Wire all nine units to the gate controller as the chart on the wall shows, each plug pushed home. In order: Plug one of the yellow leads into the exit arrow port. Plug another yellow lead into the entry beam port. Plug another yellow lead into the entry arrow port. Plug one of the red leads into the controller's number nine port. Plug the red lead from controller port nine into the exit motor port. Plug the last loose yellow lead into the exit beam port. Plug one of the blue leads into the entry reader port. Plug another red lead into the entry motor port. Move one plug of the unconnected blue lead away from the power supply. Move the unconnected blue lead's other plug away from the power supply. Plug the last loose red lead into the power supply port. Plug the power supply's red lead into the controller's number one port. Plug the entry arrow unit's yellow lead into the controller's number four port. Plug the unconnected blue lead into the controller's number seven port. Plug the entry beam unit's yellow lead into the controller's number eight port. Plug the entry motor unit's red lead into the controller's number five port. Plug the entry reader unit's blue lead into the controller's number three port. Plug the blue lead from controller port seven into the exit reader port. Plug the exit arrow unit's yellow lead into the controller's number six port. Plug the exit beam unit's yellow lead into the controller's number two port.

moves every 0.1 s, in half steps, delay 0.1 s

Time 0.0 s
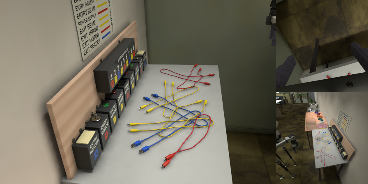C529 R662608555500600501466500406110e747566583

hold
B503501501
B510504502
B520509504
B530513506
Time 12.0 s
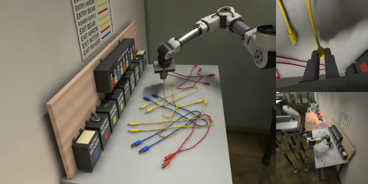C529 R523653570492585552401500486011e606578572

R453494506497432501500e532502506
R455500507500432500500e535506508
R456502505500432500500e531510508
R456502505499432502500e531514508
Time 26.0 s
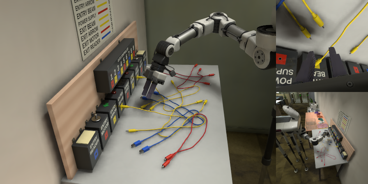C529 R500645502459586469560500420028e600588572

R526548512501464498500e513546509
R513540506500484500500e503526502
R505524503e500510500
R502510501
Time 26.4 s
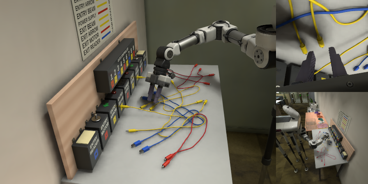C529 R505655505467586462576500435028e602595573

hold
hold
R498514496506500494500
R496528495511502490500
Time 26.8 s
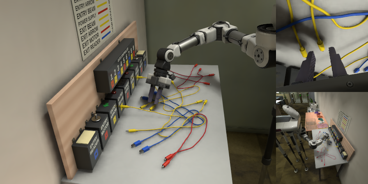C529 R505655505467586462575500434028e601595573

R494532494510502492500
R496528495
R499516494
hold
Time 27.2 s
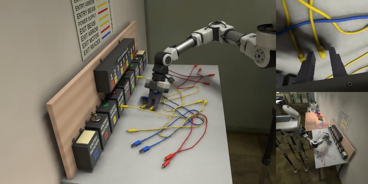C529 R504661503470590467575500434028e596595571

R500500500
R500500500500500500472
hold
hold
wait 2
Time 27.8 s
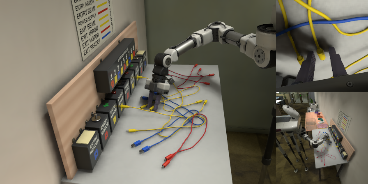C529 R504662503470590467575500434023e596595571

hold
hold
hold
R501480503500502500500
R501456503500506500500e509468501
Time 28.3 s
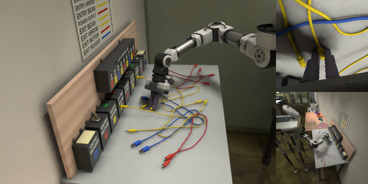C529 R504662503470590467575500434011e596595571

R496428488499520502500e502448497
R488416466497536501500e485432486
R473438435498552503500
R460474410497564505500
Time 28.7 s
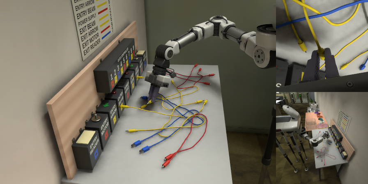C529 R503647499464589472561500421011e593582569

R454494399498570506500
R451502402498572506500
R444508407498570506500e378490405
R431514415497568508500e380504391
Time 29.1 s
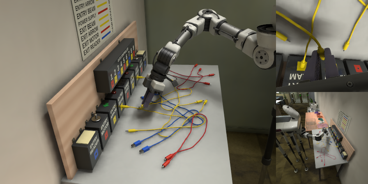C529 R493646478452587492517500401012e569576552

R418524440500558507500e398516396
R413528465501544506500e423528412
R427526488499526502500e453528444
R448518502
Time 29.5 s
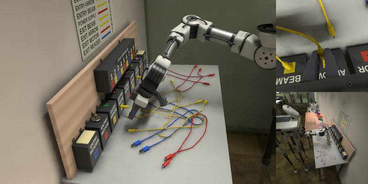C529 R476651467449585510480499402012e552580534

R472510506
hold
hold
hold
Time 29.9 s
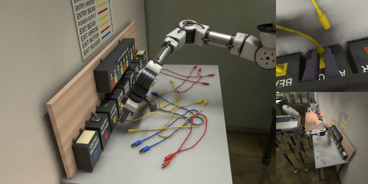C529 R471652467449586510478499402012e551582533

hold
hold
hold
hold
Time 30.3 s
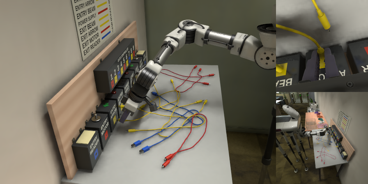C529 R471652467449586510478499402012e551582533

hold
hold
R496500500
R492500502
R489500502
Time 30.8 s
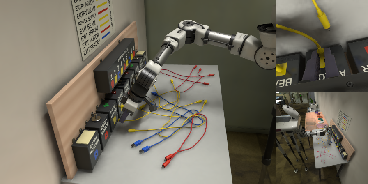C529 R470652467449586510478499402012e551582533

R489500502
R490500501
R489500502
R486500503
